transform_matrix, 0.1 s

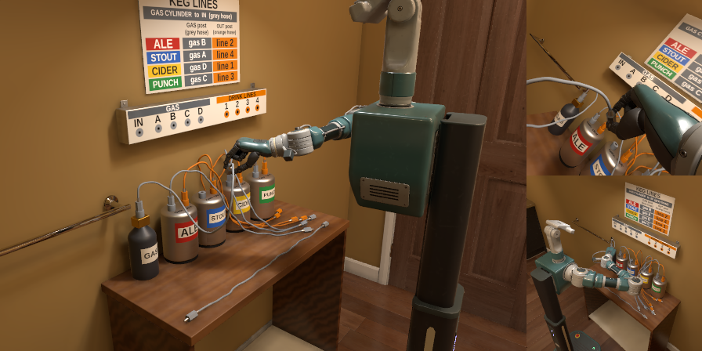R 523 -44 342, 60 24 -77, 69 34 64, 4, tips 14 34 124, 15 61 125, 7 46 62, -10 43 55, -22 42 50. Base. Camera -152 961 727, 46 -83 -32, -87 -49 1
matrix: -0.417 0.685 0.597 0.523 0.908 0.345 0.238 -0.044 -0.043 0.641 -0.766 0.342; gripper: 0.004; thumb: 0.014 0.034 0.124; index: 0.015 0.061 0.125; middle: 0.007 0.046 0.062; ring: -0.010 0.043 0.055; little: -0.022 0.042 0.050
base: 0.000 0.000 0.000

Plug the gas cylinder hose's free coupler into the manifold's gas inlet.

matrix: -0.509 0.558 0.655 0.540 0.857 0.400 0.325 -0.012 -0.080 0.727 -0.682 0.371; gripper: 0.000; thumb: 0.021 0.074 0.102; index: 0.023 0.024 0.105; middle: 0.007 0.045 0.062; ring: -0.011 0.043 0.055; little: -0.021 0.041 0.051
